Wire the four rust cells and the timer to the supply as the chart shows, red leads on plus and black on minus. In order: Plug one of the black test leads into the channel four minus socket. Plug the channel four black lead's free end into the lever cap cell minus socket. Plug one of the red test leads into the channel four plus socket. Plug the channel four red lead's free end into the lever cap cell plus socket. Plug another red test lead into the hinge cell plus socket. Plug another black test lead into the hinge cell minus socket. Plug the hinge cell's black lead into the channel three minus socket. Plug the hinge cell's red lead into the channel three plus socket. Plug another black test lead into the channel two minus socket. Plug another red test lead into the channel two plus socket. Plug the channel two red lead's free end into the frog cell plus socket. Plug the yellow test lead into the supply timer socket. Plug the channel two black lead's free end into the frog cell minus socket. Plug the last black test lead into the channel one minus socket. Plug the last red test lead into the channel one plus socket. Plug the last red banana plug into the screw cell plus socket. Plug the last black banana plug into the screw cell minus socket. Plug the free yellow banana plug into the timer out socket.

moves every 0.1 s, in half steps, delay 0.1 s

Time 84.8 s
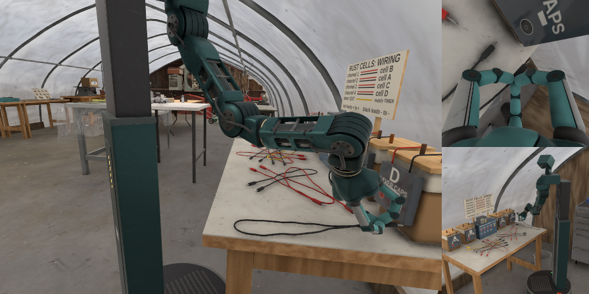C515 R591569356559579484516469406002t500488636i507504633m493504637e514519397

R445490568496500498500m510494492
R439498592494498500500t500507496i495497497m511494492
R449502609493498498500t500508495i494496496m512493491
R472504618493498498500m513493490
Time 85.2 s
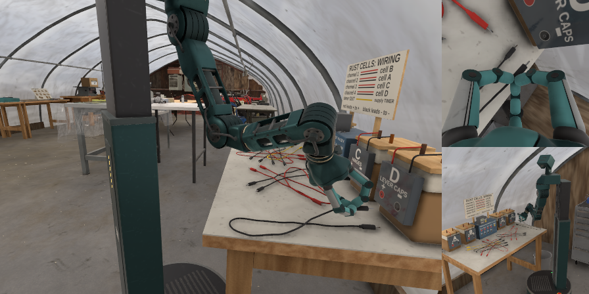C515 R581566369559578482516466407002t500488636i507504634m493504637e504530409

R497504620493498501500t500508494i493496495
R512504622493498501500
R516504623493496501500t500506496i496498498m510494493
R516502623493496501500i496497497m511494492
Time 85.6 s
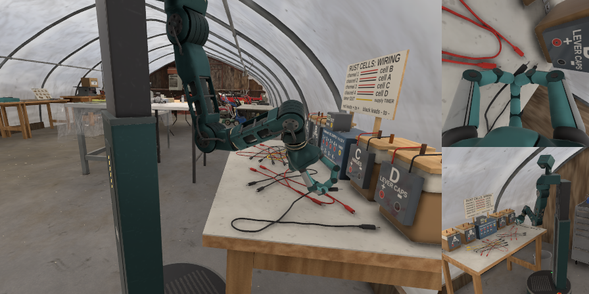C515 R578566396560577478517461410002t500488637i506504634m493504638e495537426

R516500620493498498500t500507496
R516502623493498498500t500506496
R516502623492496499500t500507495i495497496
R517502622492496499500t500508494i494496495m512493490
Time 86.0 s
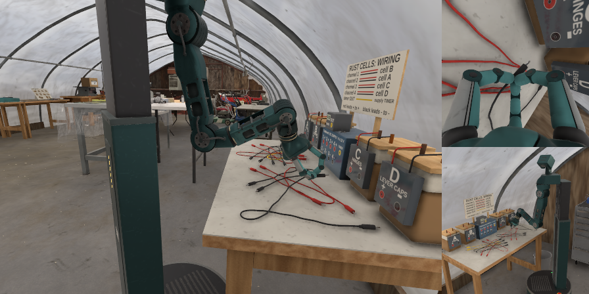C515 R582567423560575474518455413002t500488637i507504634m493504638e490539435

R519502621494496500500t500509494i493496495m513492489
R523502620494496500500
R530504619494496500500
R541506613496498498500
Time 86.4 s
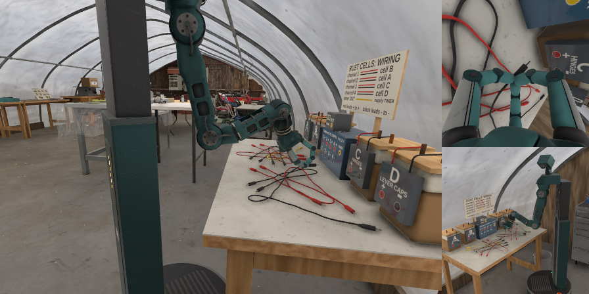C515 R586567450561573470520449416002t500489637i506504634m493504638e494539442

R553508602496498498500
R561512574
R564516532500498500500
R552514503
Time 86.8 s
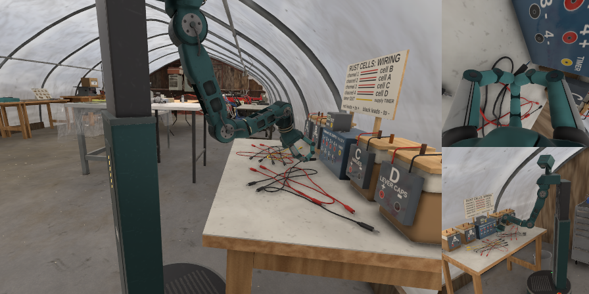C515 R597569471562572468520446418002t500489637i506504634m493504638e506534451

R532506494
R515500495t500508495i494497496m512493491
Rt500507495i496497497m511494492
R502500499
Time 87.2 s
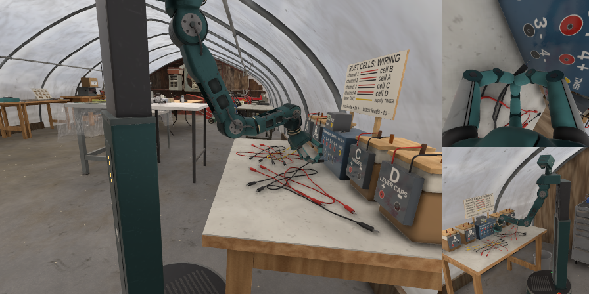C515 R605571472562572468521446418002t500489637i506504634m493504638e512531453

hold
hold
hold
hold
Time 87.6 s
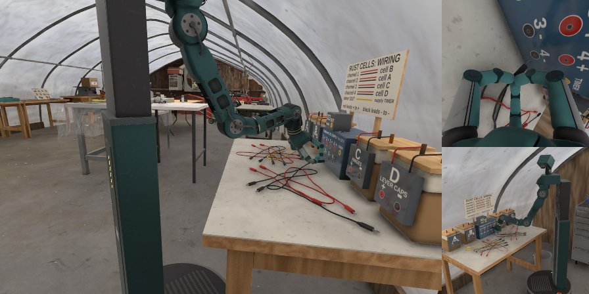C515 R606571472562572468521446418002t500489637i506504634m493504638e513531453

hold
hold
R513504497500502500500
R523504493500504500500
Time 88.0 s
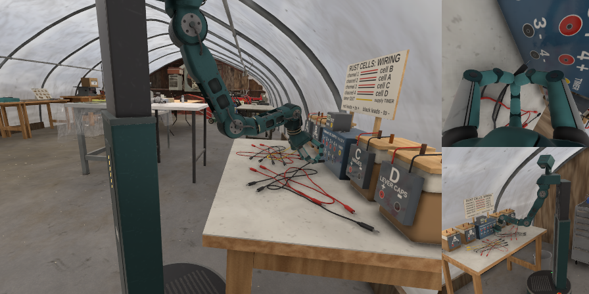C515 R606571472562572468521446418002t500489637i506504634m493504638e513531453

R525502495
R516500497
R513496500
R511494501
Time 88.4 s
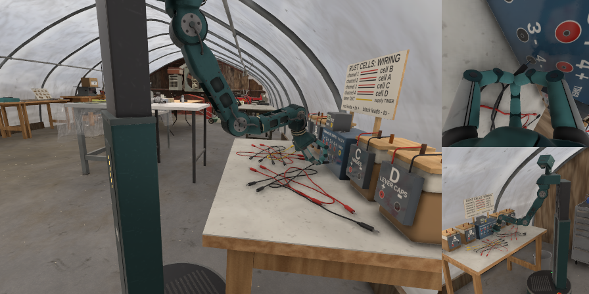C515 R610572471561572467519446418002t500489637i506504634m493504638e516529453

R511494501
R516492500i494497496m512493491
R520494499t500508494i493496495m513492490
R521496497t500509493i492496494m514492488
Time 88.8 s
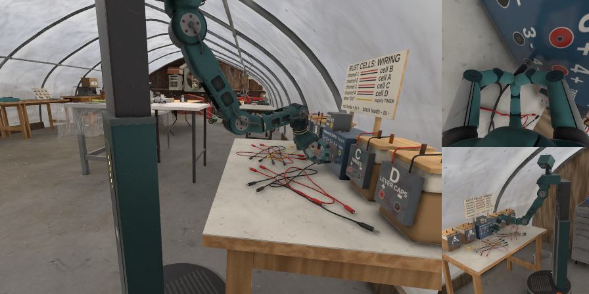C515 R612571471561572467520446418002t500489637i506504634m493504638e518527454

R523496496t500509494m514492489
R529498497
R533498496
R539496493
